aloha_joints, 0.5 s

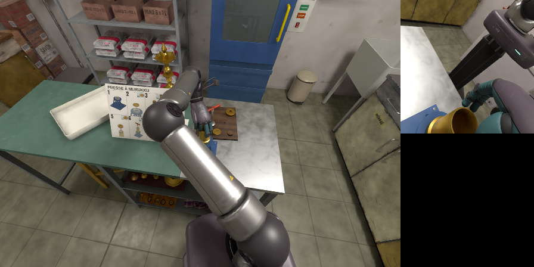R joints -39 65 -58 67 35 106 149, 528 74 188, 0 0 -100, -96 -27 0, 56, tips 15 12 124, 24 82 126, 6 82 125, -10 41 65, -22 39 59. Torso joints 792. Base. Head -6 52. Camera 18 147 810, 61 -7 -79, -10 -99 0
[-0.688, 1.138, -1.008, 1.164, 0.607, 1.849, 2.609, 0.58, 0.015, 0.012, 0.124, 0.024, 0.082, 0.126, 0.006, 0.082, 0.125, -0.010, 0.041, 0.065, -0.022, 0.039, 0.059, 0.792, 0.000, 0.000, 0.000, -0.105, 0.906]

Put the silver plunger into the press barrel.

[-0.761, 1.027, -1.034, 1.251, 0.387, 1.515, 2.130, 0.58, 0.015, 0.011, 0.124, 0.024, 0.082, 0.126, 0.006, 0.083, 0.125, -0.010, 0.041, 0.066, -0.021, 0.039, 0.059, 0.791, 0.000, 0.000, -0.001, -0.104, 0.906]
